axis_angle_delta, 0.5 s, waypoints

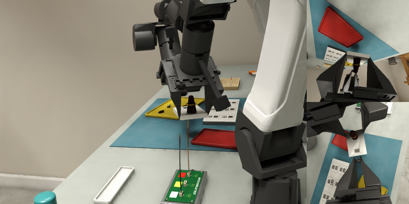R 288 9 97, -29 49 -82, 86 51 0, 14. L 238 91 72, 28 -44 -85, 87 50 3, 59. Camera 36 765 298, 39 -88 -27, -92 -38 -8

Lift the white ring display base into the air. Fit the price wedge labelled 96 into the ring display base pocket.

right position: -1.2 1.6 -0.3; rotation: 0.13 0.99 0.03 3.9; gripper: 1.3
left gripper: 4.9
